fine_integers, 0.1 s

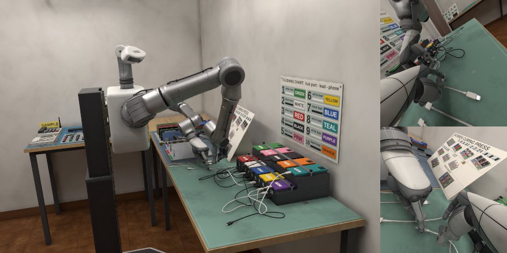R 474 -29 48, -11 9 -99, 75 66 -3, 6, tips 17 35 123, 18 67 124, 7 47 80, -11 43 71. L 408 52 15, 4 -8 -100, -49 87 -9, 0, tips 27 -86 102, 31 -120 130, 6 -43 70, -10 -41 63. Base. Camera -4 -1508 633, 22 95 -24, 97 -24 -5
47405,-2862,4832,-12450,-27323,-483,639,1702,3471,12261,1813,6739,12390,718,4721,7996,-1081,4311,7132,40791,5224,1462,-7983,30161,-1305,0,2730,-8575,10173,3146,-11954,13021,553,-4346,7044,-1050,-4088,6317,0,0,0

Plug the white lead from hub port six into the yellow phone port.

47412,-2859,4835,-12449,-27322,-483,632,1688,3484,12260,1785,6702,12386,708,4759,7943,-1083,4310,7141,40439,4839,1389,-7989,30166,-1227,0,2730,-8524,10254,3048,-11835,13133,628,-4331,6904,-1047,-4091,6309,6,1,0
